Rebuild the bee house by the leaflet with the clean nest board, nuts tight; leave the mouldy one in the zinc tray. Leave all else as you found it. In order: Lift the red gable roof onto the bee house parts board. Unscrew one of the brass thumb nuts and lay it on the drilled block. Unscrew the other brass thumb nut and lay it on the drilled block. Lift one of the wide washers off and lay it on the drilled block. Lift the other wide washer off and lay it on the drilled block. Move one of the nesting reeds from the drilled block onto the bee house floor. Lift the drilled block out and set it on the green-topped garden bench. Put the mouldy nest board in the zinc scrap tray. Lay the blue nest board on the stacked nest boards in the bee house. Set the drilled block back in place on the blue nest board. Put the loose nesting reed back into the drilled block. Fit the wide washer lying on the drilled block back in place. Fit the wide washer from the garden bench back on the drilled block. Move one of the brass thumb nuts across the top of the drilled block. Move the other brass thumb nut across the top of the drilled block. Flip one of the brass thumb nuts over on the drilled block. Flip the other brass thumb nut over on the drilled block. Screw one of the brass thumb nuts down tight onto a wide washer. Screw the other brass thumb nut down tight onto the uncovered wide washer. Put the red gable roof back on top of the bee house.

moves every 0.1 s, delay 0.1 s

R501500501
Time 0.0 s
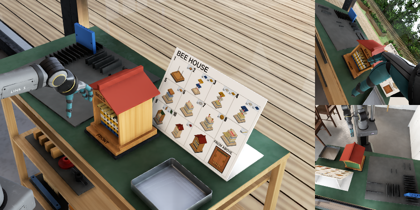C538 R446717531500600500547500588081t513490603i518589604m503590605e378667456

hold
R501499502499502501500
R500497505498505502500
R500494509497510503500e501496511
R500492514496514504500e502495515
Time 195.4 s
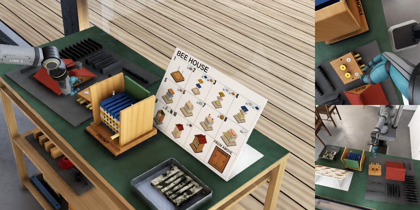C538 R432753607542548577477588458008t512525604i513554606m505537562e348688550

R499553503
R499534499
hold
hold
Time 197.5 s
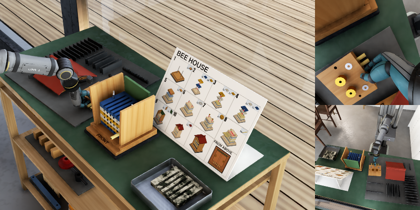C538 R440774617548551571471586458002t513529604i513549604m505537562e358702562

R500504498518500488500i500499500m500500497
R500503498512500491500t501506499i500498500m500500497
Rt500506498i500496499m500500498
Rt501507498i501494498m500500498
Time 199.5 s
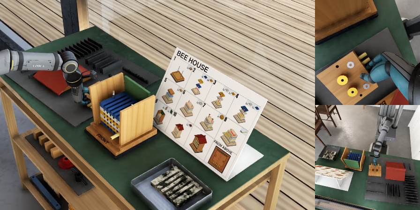C538 R441773619544563564465578448004t513529604i513555605m506536561e360708566

R499504498501500500500t500505500
R500504498506500496500t500505500
R500505498512500492500t500501499i499500500
R500506498517500488500t501505498i500496499
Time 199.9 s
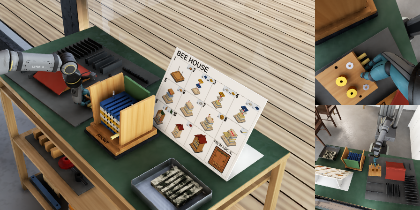C538 R441774618545559567466580451001t512531605i513553605m506536562e360707565

R500506498519500487500t501506497i500496499m500500498
R500506499519500487500t501507497i501497499m500500497
R500505498518500488500t501508498
R500504498512501491500t501509497i501497499m500500497
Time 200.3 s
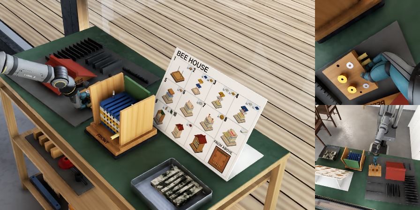C538 R441774618552536577480593471000t513531604i514548603m506536560e357699559

R500503498t501510497m500500497
Ri501495498
Rt501509497m500500497
hold
Rt501512496i501493497
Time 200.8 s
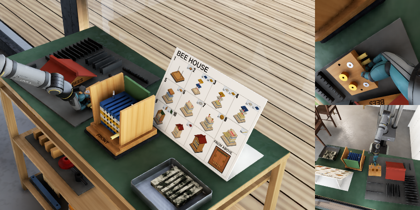C538 R440774618555527579485596478000t513533604i514548604m506536555e358697555

R500502500502500499500t501513495i501491497m500501499
R500501500503500498500t501514494i501490496
R499498500505500497500t502516494i502488495m500501500
R499493500507500496500t502517493i503487494
R499488500510500493500t502517493i503486494
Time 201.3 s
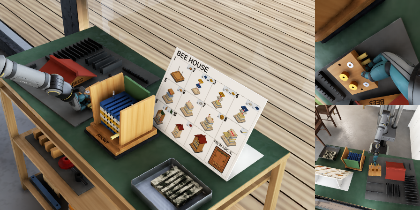C538 R440774618555524580486597480000t513534604i514548604m506537554e358696553

R500481499512500492500t502517493i503484493
R500472498510500493500i501482492
R501461497507501495500t501517492
R503452494504502496500t502517492i498480490m500500499
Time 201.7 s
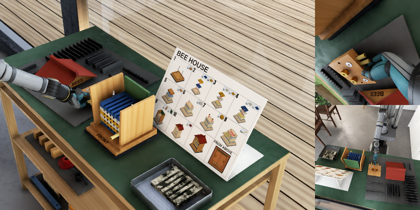C538 R440768618557510582494600492000t514537603i519549605m506537555e360694544

R505447491503503498500i496480489
R508444486502504499500t505518491i497479488
R509443484501505499500
R510442482500505499500
